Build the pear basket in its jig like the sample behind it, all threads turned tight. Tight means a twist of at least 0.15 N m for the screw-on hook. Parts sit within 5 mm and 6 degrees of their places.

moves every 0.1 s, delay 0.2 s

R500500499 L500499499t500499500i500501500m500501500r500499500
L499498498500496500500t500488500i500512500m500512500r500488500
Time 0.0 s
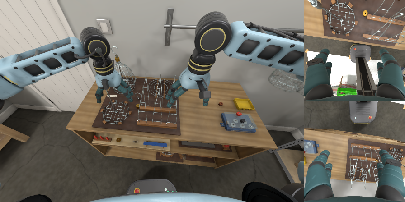C551 R531577316500600500400500495112t519434631i519566631m481566631r481434631e602534289 L460588329500600500600500505112t519566631i519434631m481434631r481566631e398544286 E497551

L499496497500490500500
L498495496500485500500t500489500i500511500m500511500r500489500
R500499498 L498494496500483500500t500489500i500511500m500511500r500489500
L498493496500481500500t500489500i500511500m500511500r500489500
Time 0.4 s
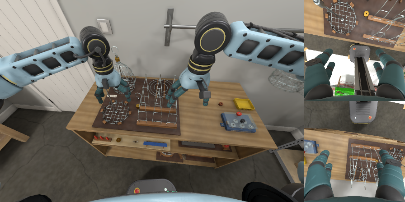C551 R531578316500600500400500495112t519434631i519566631m481566631r481434631e602534289 L460587328500600500599500514093t519554631i519445631m481445631r481555631e398544285 E497551

L498492496500479500500t500489500i500511500m500511500r500489500
L497491495499475501500t500489500i500511500m500511500r500489500
L497489494499470501500t500489500i500511500m500511500r500489500
L496488494499467501500t500489500i500511500m500511500r500489500
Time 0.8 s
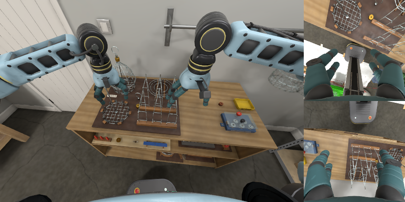C551 R531577316500600500400500495112t519434631i519566631m481566631r481434631e602534289 L459585327500600499591501541066t519540631i519458632m481458632r481542631e397543285 E497551

L496488494500465500500t500488500i500511500m500511500r500489500
L496488494500465500500t500488500i500512500m500512500r500488500
L496487494500465500500t500487500i500512500m500512500r500488500
L496487493499466501500t500488499i500513499m500513499r500487499
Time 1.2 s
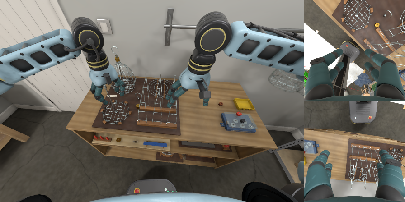C551 R531577316500600500400500495112t519434631i519566631m481566631r481434631e602534289 L458581325500600499567501574039t519526632i519471632m481471632r481529632e396541284 E497551

L497488493499466501500t500494499i500513499m500513499r500487499
L497488494499465501500t500495500i500506500m500506500r500494500e498490496
L496488494499465500500i500505500m500505500r500495500
L496488494499467500500t500497500i500504499m500504499r500496499
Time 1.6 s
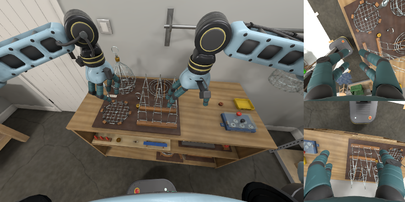C551 R531577316500600500400500495112t519434631i519566631m481566631r481434631e602534289 L457577324500600498538502593019t519517631i519482631m481482631r481518631e395539283 E497551

L497489494499471500500t500491497i500513495m500513495r500487495
L497491495500475501500t500500499i500501500m500501500r500499500
L498493496500478501500t500502501r500501501
L498493496500481500500
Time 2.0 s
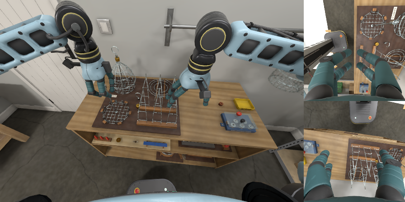C551 R531577316500600500400500495112t519434631i519566631m481566631r481434631e602534289 L456573322500600498499502600007t519512630i519489629m481489629r481511629e394536281 E497551

L498493496499482500500t500502501
L498494496500486500500
L499497497500491500500
L500499498
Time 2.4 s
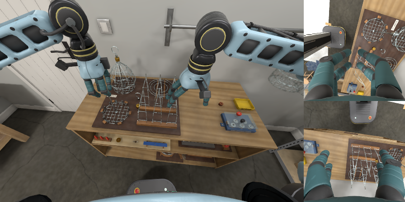C551 R531577316500600500400500495112t519434631i519566631m481566631r481434631e602534289 L455571321501600497480503598014t519515631i519485631m481485631r481514631e394535280 E497551

hold
hold
hold
hold
L500499498
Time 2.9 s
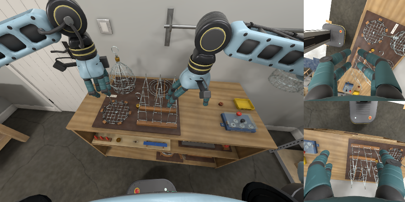C551 R531577316500600500400500495112t519434631i519566631m481566631r481434631e602534289 L455571321501600497478503597014t519515631i519485631m481485631r481515631e394535280 E497551

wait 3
B501500498
B508498489
B519495472
B531492454
B540490441
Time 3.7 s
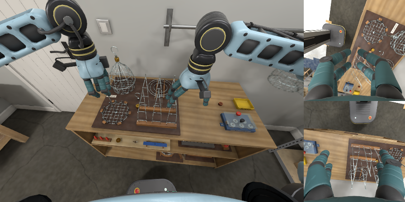C551 R531577316500600500400500495112t519434631i519566631m481566631r481434631e603534291 L455571321501600498478502597014t519515631i519485631m481485631r481515631e395535284 E497551

B546488434
L502500501 B546487433
B542488438
B533491450
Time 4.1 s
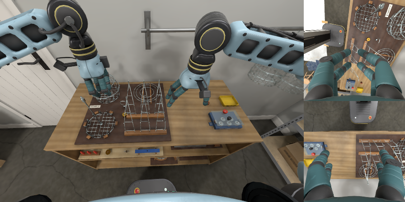C551 R531578316500600500400500495112t519434631i519566631m481566631r481434631e604534289 L455571321501600497478503597014t519515631i519485631m481485631r481515631e396535285 E497551

B522495468
B509498486
hold
hold
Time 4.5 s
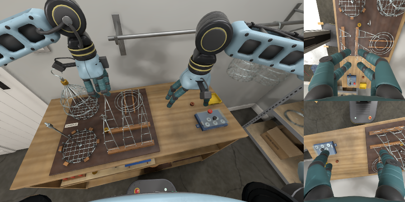C551 R531577315500600500400500495112t519434631i519566631m481566631r481434631e601534287 L455571320500600497478503597014t519515631i519485631m481485631r481515631e392534278 E497551

hold
hold
hold
hold
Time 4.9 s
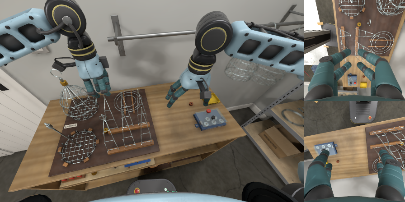C551 R531577316500600500400500495112t519434631i519566631m481566631r481434631e602534290 L455571321501600497478503597014t519515631i519485631m481485631r481515631e394535281 E497551

hold
hold
hold
hold
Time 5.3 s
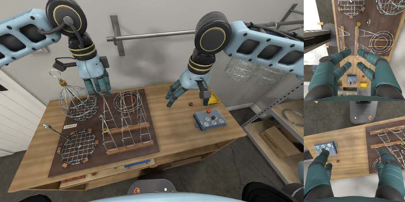C551 R531577316500600500400500495112t519434631i519566631m481566631r481434631e602534289 L455571321501600497478503597014t519515631i519485631m481485631r481515631e393535280 E497551

hold
E503500
E521500
E552499
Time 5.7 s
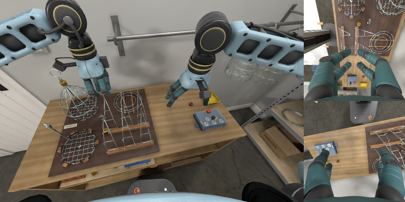C551 R531577316500600500400500495112t519434631i519566631m481566631r481434631e602534289 L455571321501600497478503597014t519515631i519485631m481485631r481515631e394535280 E497551

E585498
E605497
E606497
E585498
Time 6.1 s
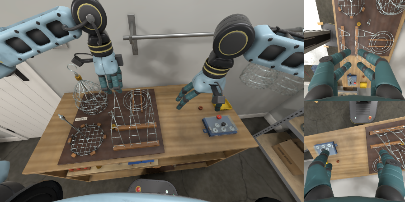C551 R548577307500600500401500516112t519434631i519566631m481566631r481434631e612534266 L475571328500600497499503600014t519515631i519485631m481485631r481515631e406535301 E510551

hold
hold
hold
hold
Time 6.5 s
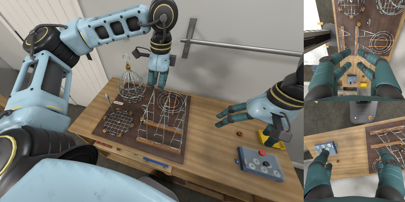C550 R571578286500600500412500548112t519434631i519566631m481566631r481434631e617534226 L509571331499600497532503595014t519515631i519485631m481485631r481515631e435535328 E529550

hold
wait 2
R506499495 L496504497
R514499490 L493510496
R525500485 L486521493
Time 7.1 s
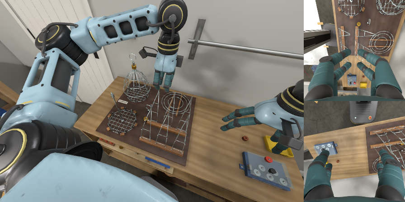C550 R572578285500600500413500549112t519434631i519566631m481566631r481434631e617534224 L510571331499600497534503594014t519515631i519485631m481485631r481515631e436535329 E530550

R533500480 L482530491
R540500476 L481538491
R544499474 L484541492
R544499474 L490535495
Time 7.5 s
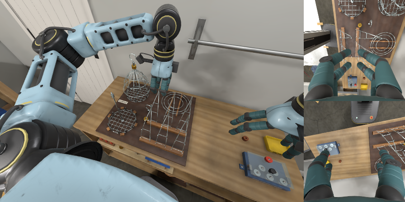C550 R580578281500600500413500549112t519434631i519566631m481566631r481434631e620537214 L506579329499600497534503594014t519515631i519485631m481485631r481515631e430539328 E530550

R541499476 L495526497
R534500480 L498514498
R527500484
R516500490
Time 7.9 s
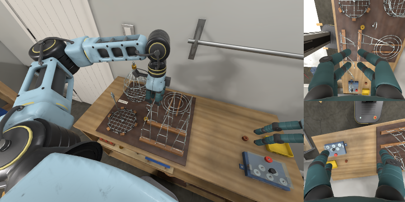C550 R595577273499600500413499549112t519434631i519566631m481566631r481434631e621541201 L503590327499600497534503594014t519515631i519485631m481485631r481515631e427543328 E530550

hold
hold
hold
hold
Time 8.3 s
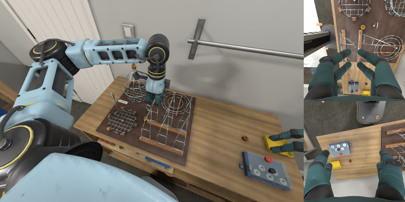C550 R600578270500600500413500549112t519434631i519566631m481566631r481434631e621542198 L503591327499600497534503594014t519515631i519485631m481485631r481515631e427544328 E530550

hold
hold
R498499498
hold
hold
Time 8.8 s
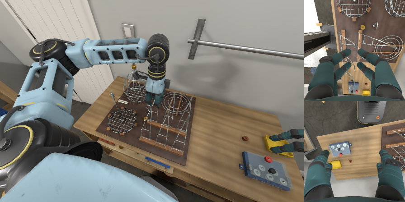C550 R600578270500600500413500549112t519434631i519566631m481566631r481434631e621542198 L503591327499600497534503594014t519515631i519485631m481485631r481515631e427544328 E530550

R499499499
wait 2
L499503500
L499508500
L499516500500501501500
L499521499
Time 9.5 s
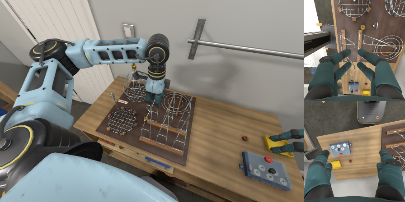C550 R600577269500600500413500549112t519434631i519566631m481566631r481434631e621542198 L503592327499600497534503594014t519515631i519485631m481485631r481515631e427544328 E530550

L500521499
L499516499
L499510499
hold
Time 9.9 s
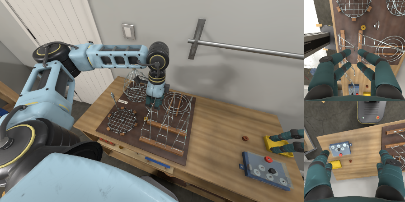C550 R600577269500600500413500549112t519434631i519566631m481566631r481434631e621542198 L503599327498600497535503594014t519515631i519485631m481485631r481515631e427546328 E530550

hold
Lt500495500i500505500m500505500r500495500
hold
Lt500495500i500505500m500505500r500495500
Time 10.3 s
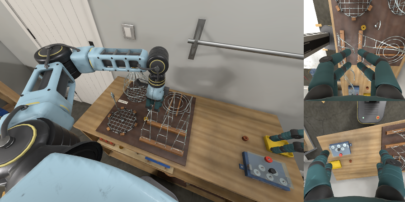C550 R600577269500600500413500549112t519434631i519566631m481566631r481434631e621542198 L503600328498600497535503594014t519515631i519485631m481485631r481515631e427547328 E530550

Lt500495500i500505500m500505500r500495500
Lt500495500i500505500m500505500r500495500
Lt500495500i500505500m500505500r500495500
L499499499t500499499i500502499m500501499r500499499
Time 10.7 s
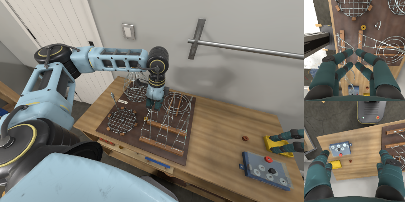C550 R600577269500600500413500549112t519434631i519566631m481566631r481434631e621542198 L503600328498600497535503594002t519509631i519491631m481491631r481509631e427547328 E530550

L499496499t500495497i500509496m500507496r500493496
L499493499t500490494i500516491m500514492r500486492
L499488499t500487493i500519489m500518490r500482490
L499485499t500488494i500518490m500517491
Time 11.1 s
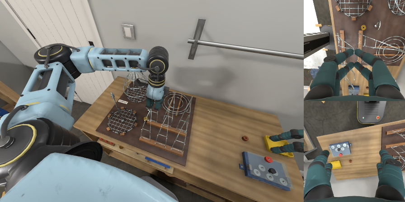C550 R600577269500600500413500549112t519434631i519566631m481566631r481434631e621542198 L503599327498600497535503594000t519507631i519492631m481493630r481506630e427547328 E530550

L500483499
L500484499t500489495
L500489499
hold
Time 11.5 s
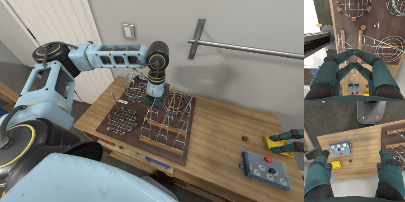C550 R600577269500600500413500549112t519434631i519566631m481566631r481434631e621542198 L503595327498600497535503594000t519506630i519493630m481494630r481505630e427545328 E530550

hold
hold
L498499499500501500500
L498498499500502500500
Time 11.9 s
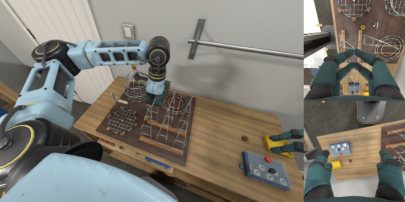C550 R600577269500600500413500549112t519434631i519566631m481566631r481434631e621542198 L503593327498600497535503594000t519506630i519493630m481494630r481505630e428544328 E530550

L497496500500505500500
L496495500500508500500
L494494500500512500500e495495498
L493494500500516500500
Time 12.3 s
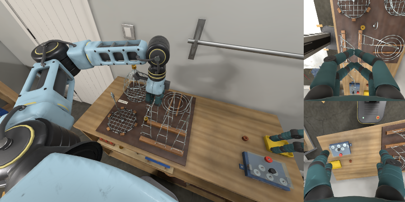C550 R600577269500600500413500549112t519434631i519566631m481566631r481434631e621542198 L502592327498600497538503592000t519506630i519493630m481494630r481505630e427544328 E530550

L491493501500520500500
L490493502500523500500
L488493502500525500500
L487495502500527500500
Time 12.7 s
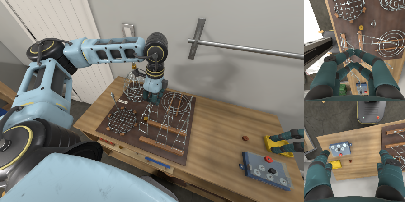C550 R600577269500600500413500549112t519434631i519566631m481566631r481434631e621542198 L500590328498600498555503584000t519506630i519493630m481494630r481505630e425543327 E530550

L486495502500528500500
L486496503500528500500
L485496504500528500500
L485497504500527500500
